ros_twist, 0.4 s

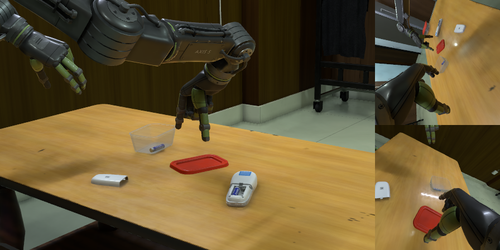R 488 -344 84, -13 5 -99, 35 94 0, 71, tips 15 -12 123, 15 104 124, 6 44 77, -10 40 67, -21 39 63. L 422 0 155, 50 7 -86, -16 99 -1, 88, tips 15 5 124, 24 -98 126, 6 -98 125, -10 -41 66, -21 -39 60. Camera -466 -1158 430, 73 63 -26, 65 -76 -3

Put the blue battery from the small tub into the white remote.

right_twist: {linear: {x: 0.007, y: 0.022, z: 0.001}, angular: {x: -0.03, y: -0.05, z: -0.03}}
right_gripper: {position: 0.049}
right_thumb: {thumb_x: 0.000, thumb_y: 0.040, thumb_z: 0.003}
right_index: {index_x: -0.001, index_y: -0.035, index_z: 0.003}
right_middle: {middle_x: 0.000, middle_y: 0.000, middle_z: -0.003}
right_ring: {ring_x: 0.000, ring_y: 0.000, ring_z: 0.000}
right_little: {little_x: -0.001, little_y: 0.002, little_z: -0.006}
left_twist: {linear: {x: 0.000, y: 0.000, z: 0.000}, angular: {x: 0.00, y: 0.00, z: 0.00}}
left_gripper: {position: 0.088}
left_thumb: {thumb_x: 0.000, thumb_y: 0.000, thumb_z: 0.000}
left_index: {index_x: 0.000, index_y: 0.000, index_z: 0.000}
left_middle: {middle_x: 0.000, middle_y: 0.000, middle_z: 0.000}
left_ring: {ring_x: 0.000, ring_y: 0.000, ring_z: 0.000}
left_little: {little_x: 0.000, little_y: 0.000, little_z: 0.000}
